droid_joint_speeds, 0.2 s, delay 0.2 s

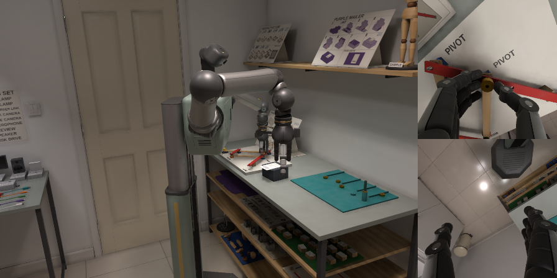R joints 163 60 -142 129 -85 33 55, 379 -346 374, 0 -1 -100, 0 100 -1, 126, tips 0 -75 145, 23 74 147, 0 74 147, -23 74 147. L joints 55 100 -88 82 -58 10 156, 259 712 73, 0 -1 -100, -16 -99 1, 22, tips 0 20 145, 23 -18 146, 0 -19 147, -23 -17 147. Torso joints 789. Base. Camera 362 -1512 800, -20 94 -27, 98 19 -5

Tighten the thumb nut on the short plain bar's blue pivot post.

[0.00, 0.01, -0.01, 0.00, 0.00, -0.01, 0.00, 0.00, 0.000, 0.000, 0.000, 0.000, 0.000, 0.000, 0.000, 0.000, 0.000, 0.000, 0.000, 0.000, 0.11, 0.00, -0.10, 0.01, -0.02, -0.05, -1.83, 0.96, 0.000, -0.005, 0.004, 0.000, 0.005, 0.001, 0.000, 0.013, -0.005, 0.000, 0.000, 0.000, 0.004, 0.000, 0.000, 0.00]
